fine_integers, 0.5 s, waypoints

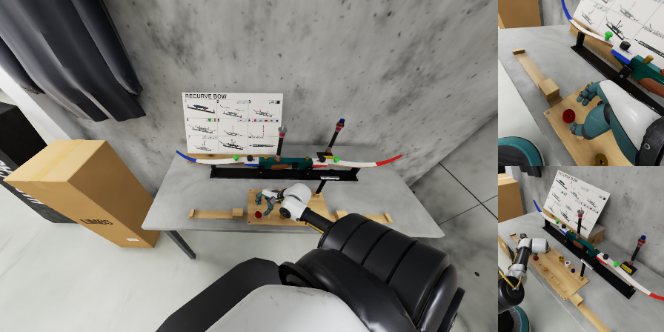R 337 -315 60, 2 37 -93, 99 -13 -3, 44, tips 15 17 125, 24 77 125, 6 77 125, -10 41 66, -21 39 59. Base. Head -34 47. Camera 56 -50 756, 56 -38 -73, -57 -82 0
33728,-31529,6009,-21389,-18742,-3777,4442,1491,1722,12451,2386,7652,12517,627,7676,12528,-988,4057,6628,-2112,3883,5937,0,0,0,-6009,8198

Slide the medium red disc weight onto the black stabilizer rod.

33812,-29883,1960,-21194,-18518,-3817,4468,1501,1706,12451,2384,7688,12564,627,7682,12532,-993,4066,6646,-2088,3901,5974,-5,-5,-4,-6007,8197
